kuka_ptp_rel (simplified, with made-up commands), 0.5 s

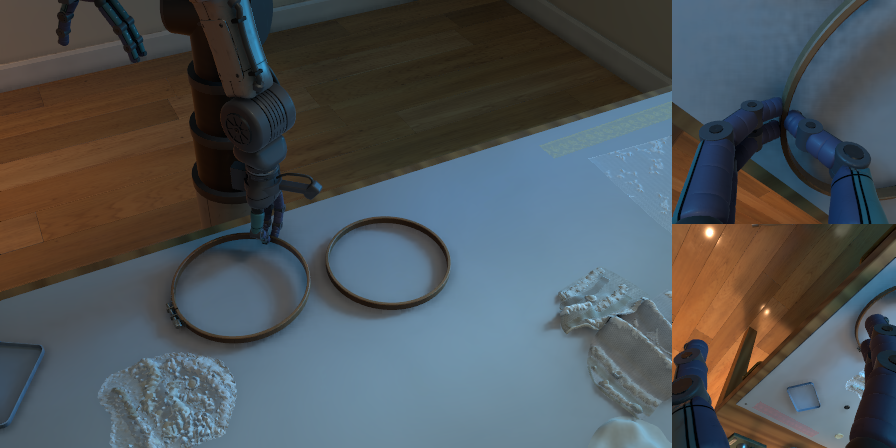R joints 147 4 49 112 -35 -53 -24, 258 -16 222, 0 0 -100, 0 100 0, 83, tips 0 -50 96, 8 49 97, -8 49 97. L joints 116 -14 -13 112 79 -18 108, 296 196 20, 2 0 -100, 100 0 2, 0, tips 0 5 95, 8 -5 96, -8 -5 96. Torso joints 287. Camera 880 485 625, -70 -24 -67, -33 95 0

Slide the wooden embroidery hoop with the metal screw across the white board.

R: PTP_REL {A1 0.07, A2 0.09, A3 0.04, A4 0.00, A5 0.04, A6 -0.11, A7 -0.04}
L: PTP_REL {A1 -0.53, A2 2.34, A3 2.20, A4 -0.71, A5 -2.33, A6 2.95, A7 1.20}
L: GRIP(3.6)
L: SET_thumb({thumb_x 0.0, thumb_y 18.9, thumb_z 10.2})
L: SET_index({index_x 0.0, index_y -15.3, index_z 6.2})
L: SET_middle({middle_x 0.0, middle_y -15.1, middle_z 6.3})
